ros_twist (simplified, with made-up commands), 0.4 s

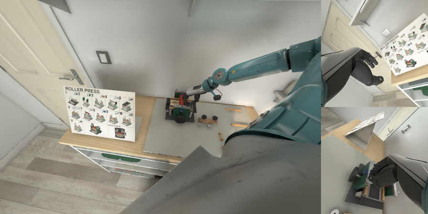R 352 -446 1051, 0 1 -100, 86 51 0, 0, tips 20 44 121, 23 56 124, 7 60 125. L 450 294 1184, 43 -20 -88, -80 37 -47, 40, tips 15 -19 124, 24 -75 125, 6 -74 125. Base. Head -36 47. Camera 95 -46 1502, 55 -40 -73, -59 -81 0

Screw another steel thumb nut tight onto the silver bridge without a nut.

right_twist: {linear: {x: -0.001, y: -0.001, z: 0.020}, angular: {x: 0.00, y: 0.00, z: 0.00}}
right_gripper: {position: 0.011}
right_thumb: {thumb_x: -0.002, thumb_y: -0.022, thumb_z: 0.009}
right_index: {index_x: 0.002, index_y: 0.011, index_z: 0.006}
right_middle: {middle_x: 0.001, middle_y: 0.010, middle_z: 0.008}
left_twist: {linear: {x: 0.000, y: 0.000, z: 0.000}, angular: {x: 0.00, y: 0.00, z: 0.00}}
left_gripper: {position: 0.040}
left_thumb: {thumb_x: 0.000, thumb_y: 0.000, thumb_z: 0.000}
left_index: {index_x: 0.000, index_y: 0.000, index_z: 0.000}
left_middle: {middle_x: 0.000, middle_y: 0.000, middle_z: 0.000}
cmd_vel: {linear: {x: 0.000, y: -0.001}, angular: {z: -0.002}}
head: {pan: 0.00, tilt: 0.00}
